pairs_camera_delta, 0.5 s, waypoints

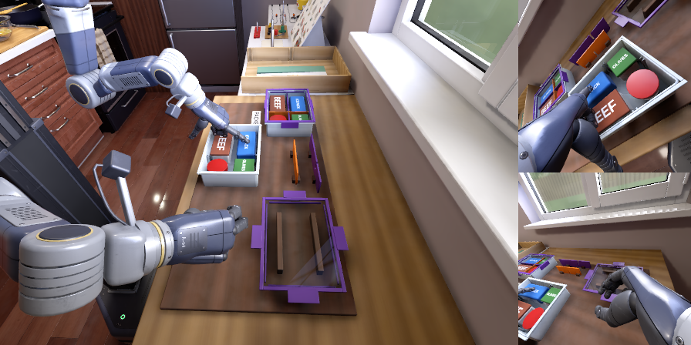R -70 76 443, 4 -1 100, 100 1 -4, 20, tips 15 29 125, 23 64 125, 6 64 125, -10 40 66, -22 39 60. L -139 -96 742, -20 58 79, -98 -14 -14, 96, tips 11 18 120, 21 -147 92, 6 -43 74, -10 -40 66, -22 -39 60. Base. Camera 513, -3 -70 -71

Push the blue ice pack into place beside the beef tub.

R: position x=+0 y=+0 z=+0 thumb thumb_x=+0 thumb_y=+0 thumb_z=-1 index index_x=+0 index_y=+0 index_z=+0 middle middle_x=+0 middle_y=+0 middle_z=+0 ring ring_x=+0 ring_y=+0 ring_z=+0 little little_x=+0 little_y=+0 little_z=+0 | L: position x=-2 y=+4 z=+0 rotation rx=+0.0 ry=-0.3 rz=+0.9 grip=-1 thumb thumb_x=+0 thumb_y=+0 thumb_z=+0 index index_x=+3 index_y=+1 index_z=+3 middle middle_x=+0 middle_y=+0 middle_z=+0 ring ring_x=+0 ring_y=+0 ring_z=-1 little little_x=+0 little_y=+0 little_z=+0 | base forward=+0 left=+0 turn_left=+0.0
